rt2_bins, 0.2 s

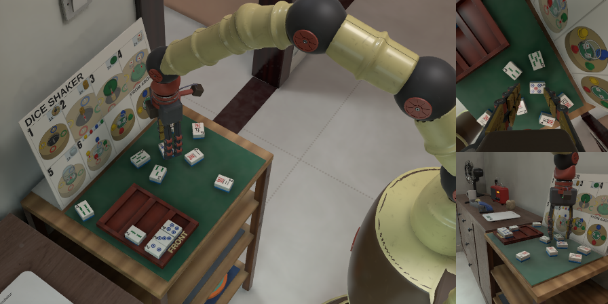R 727 -14 71, 0 1 -100, 78 -63 0, 54. Camera 197 887 1396, 23 -56 -79, -90 -42 4

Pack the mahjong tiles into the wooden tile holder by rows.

0 132 120 123 128 128 123 150
